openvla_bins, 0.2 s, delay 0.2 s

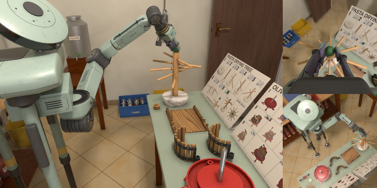R 190 -262 1163, 53 44 73, 67 30 -67, 30. Base. Camera 648, -5 -89 -45

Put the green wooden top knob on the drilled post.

128 128 128 128 128 128 105 128 128 128
